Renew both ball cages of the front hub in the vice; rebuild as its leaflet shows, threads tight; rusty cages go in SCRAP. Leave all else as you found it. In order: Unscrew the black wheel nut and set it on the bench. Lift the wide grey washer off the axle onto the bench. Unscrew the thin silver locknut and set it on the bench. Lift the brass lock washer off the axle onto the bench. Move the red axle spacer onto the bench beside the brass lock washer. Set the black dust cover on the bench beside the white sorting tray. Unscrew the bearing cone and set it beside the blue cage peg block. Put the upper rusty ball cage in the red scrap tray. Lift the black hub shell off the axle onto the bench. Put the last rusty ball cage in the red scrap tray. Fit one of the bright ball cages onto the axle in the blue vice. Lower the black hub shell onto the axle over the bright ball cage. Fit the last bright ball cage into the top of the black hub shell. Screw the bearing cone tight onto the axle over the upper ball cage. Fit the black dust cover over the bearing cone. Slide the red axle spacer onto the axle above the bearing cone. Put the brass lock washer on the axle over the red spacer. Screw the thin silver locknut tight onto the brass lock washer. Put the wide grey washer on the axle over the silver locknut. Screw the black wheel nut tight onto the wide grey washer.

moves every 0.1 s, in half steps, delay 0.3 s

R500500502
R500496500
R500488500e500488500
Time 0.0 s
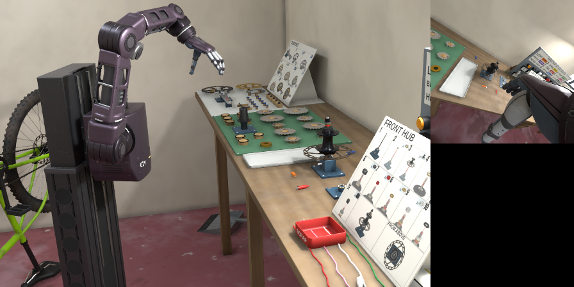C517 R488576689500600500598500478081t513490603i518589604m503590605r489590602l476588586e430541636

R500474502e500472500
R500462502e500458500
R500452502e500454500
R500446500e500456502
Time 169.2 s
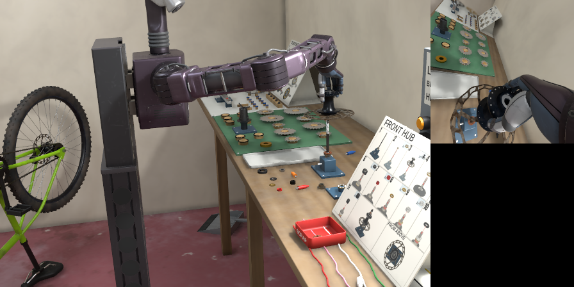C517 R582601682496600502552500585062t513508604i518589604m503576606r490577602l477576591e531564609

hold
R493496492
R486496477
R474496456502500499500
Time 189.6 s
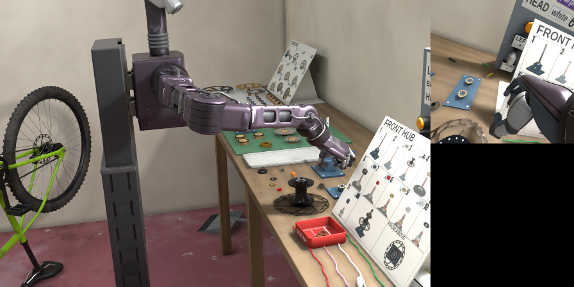C517 R575634612499594534599505488023t514515590i514564591m505536562r492534555l482533549e492581573

R521576552516484497500
R509582526511488496500
R501576510508490497500
R498556501
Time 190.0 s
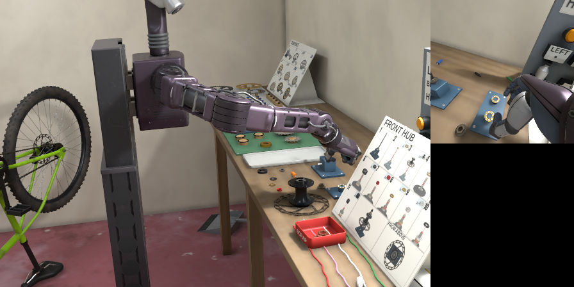C517 R584640633494588547600503507023t514515590i514564591m505536562r492534555l482533549e506584580

R498538501502498499500
R498516501
hold
hold
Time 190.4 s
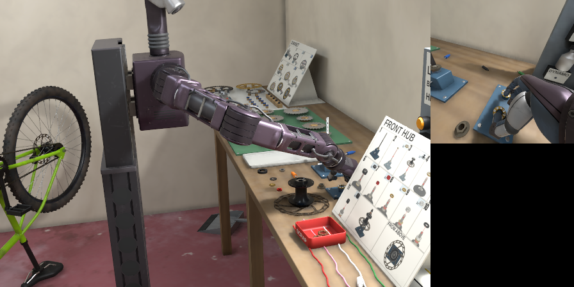C517 R585655636492585552599501514023t514515590i514564591m505536562r492534555l482533549e510592585

hold
hold
R497506503
R495512504
R495514504
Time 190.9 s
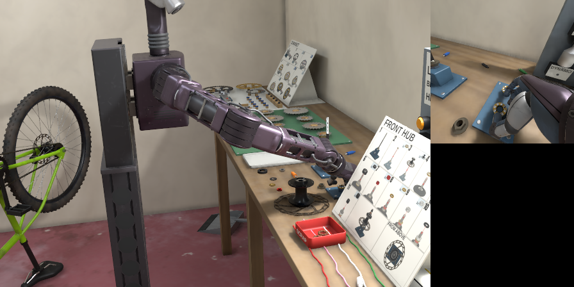C517 R585657636492585552599500515023t514515590i514564591m505536562r492534555l482533549e510594585

R499512503t500505500i500495500l500499501
hold
Ri500495500
Ri500495500
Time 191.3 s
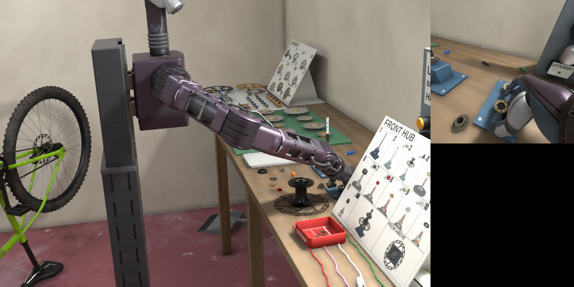C517 R585659637492585552599500515023t514515590i514564591m505536562r492534555l482533549e510595586

Rt501501500i501495500
Rt501502500i501495500
Rt501503500i501495500
Rt499500500i500499500
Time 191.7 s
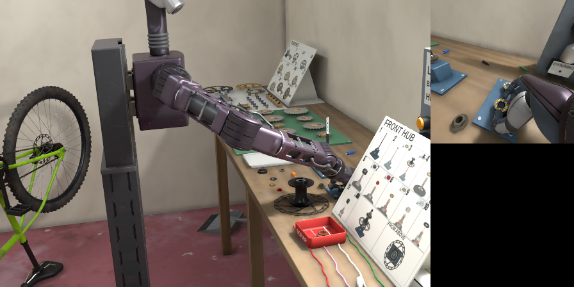C517 R585660637492585552599500515015t514520590i514558591m505536562r492534555l482532550e510596586

Rt499503499i500497498m500500498r500500498l501501498
Rm500500497
Rt501505498i501495498r500500497
R499492503m500500497l500500498
R499482503t501503499i501495499m500500497r500500498
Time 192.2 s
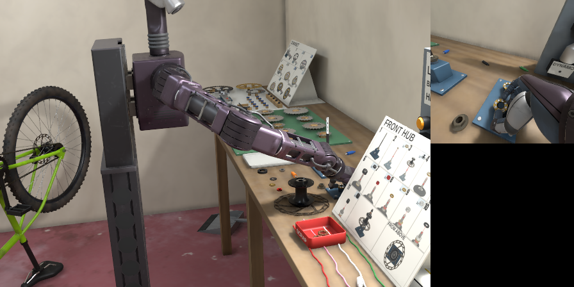C517 R585660637492585552599500515013t514520591i515555592m505536562r492534555l482533550e510596586

R499474503t500502499i500496499r500500498l500500498
R498468501r500501498
R498446505e494472489
R497424510e493458486
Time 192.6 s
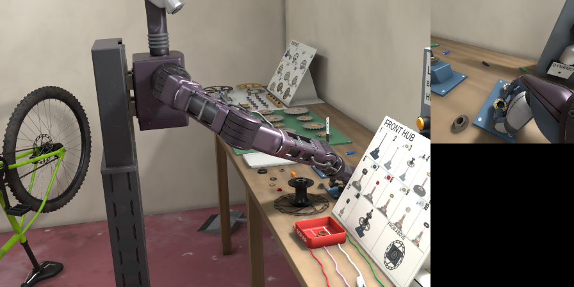C517 R585658637492585552599500515012t515521591i515556592m505536558r492534552l482533547e510595585

R497398522e493452487
R497382535e497452491
R497378556
R496390578500498500500i501496498
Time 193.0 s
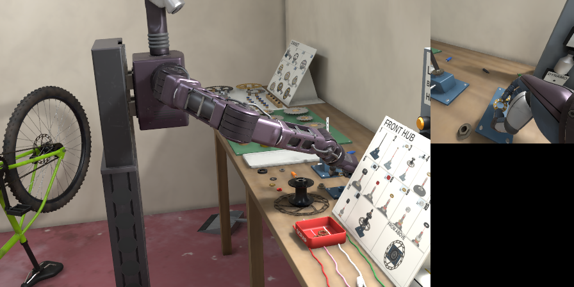C517 R585648637492585552599500514012t515521591i514555592m505536557r492535550l482533546e509589583

R495408601t499503499i501495498l500501499
R494430615t499504499i501494498m500501499r500501499
R494452621m500501498
R494468621t500504498r500501498l500500499
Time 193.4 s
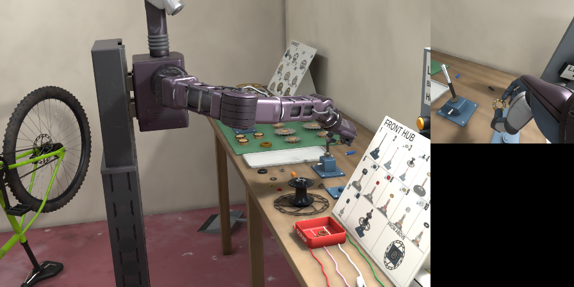C517 R585625648492585552599500515012t515522591i514555592m505536557r492535550l482533546e510580583

R495486601
R494496580i501495498e537490544
R495508551
R497514527t500503498i501496498r500500501
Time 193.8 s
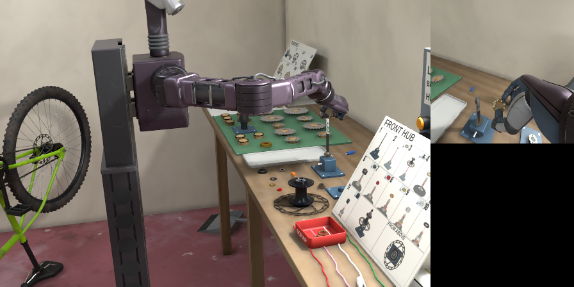C517 R584614671492585552599500515012t514522591i514555592m505537555r492535549l482534545e521576593

R498514511t500502498m500500501r500499501l501500501
Rr500499502
Rm500500502
hold
